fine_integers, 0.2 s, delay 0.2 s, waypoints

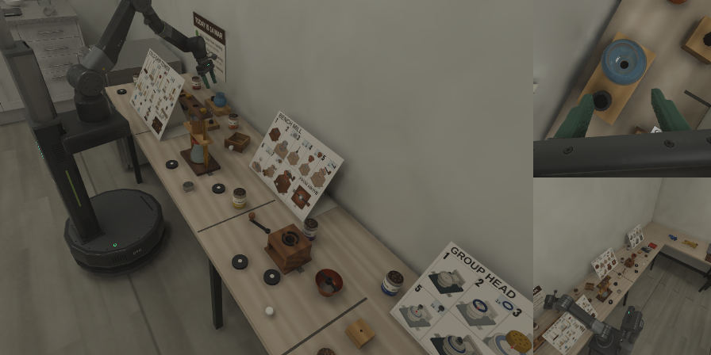R 688 -71 164, 17 -30 -94, -90 -44 -2, 68. Base. Camera -330 -1575 982, 55 54 -64, 74 -67 7
68822,-7147,16354,24901,-15534,4578,6785,0,0,0

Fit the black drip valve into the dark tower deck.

71730,-3371,12365,25107,-15182,4495,6785,23,37,0
